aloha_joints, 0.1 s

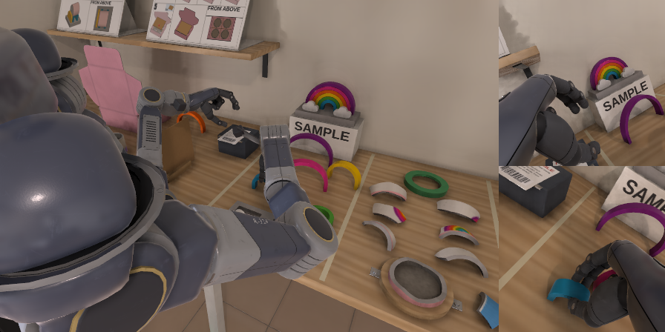R joints -11 61 -63 53 47 -52 29, 552 196 53, -13 20 -97, 83 55 1, 18, tips 15 29 124, 23 61 126, 6 62 125, -10 40 62, -21 39 56. L joints -20 27 70 115 38 -78 -39, 520 339 211, 66 -21 -73, -75 -17 -63, 48, tips 15 -15 124, 24 -78 125, 6 -79 125, -10 -40 66, -21 -39 59. Torso joints 567. Base. Camera 101 -403 576, 46 70 -55, 83 -56 -1
[-0.342, 0.480, 1.216, 1.999, 0.668, -1.356, -0.675, 0.50, 0.015, -0.015, 0.124, 0.024, -0.078, 0.125, 0.006, -0.079, 0.125, -0.010, -0.040, 0.066, -0.021, -0.039, 0.059, -0.186, 1.060, -1.107, 0.926, 0.821, -0.901, 0.504, 0.19, 0.015, 0.029, 0.124, 0.023, 0.061, 0.126, 0.006, 0.062, 0.125, -0.010, 0.040, 0.062, -0.021, 0.039, 0.056, 0.567, 0.000, 0.000, 0.000]

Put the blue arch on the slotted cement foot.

[-0.342, 0.481, 1.215, 1.999, 0.667, -1.356, -0.675, 0.50, 0.015, -0.015, 0.124, 0.024, -0.078, 0.125, 0.006, -0.078, 0.125, -0.010, -0.040, 0.066, -0.022, -0.039, 0.059, -0.187, 1.060, -1.108, 0.923, 0.822, -0.900, 0.502, 0.03, 0.018, 0.058, 0.112, 0.021, 0.045, 0.120, 0.005, 0.049, 0.119, -0.009, 0.040, 0.058, -0.021, 0.039, 0.055, 0.567, 0.000, 0.000, 0.000]
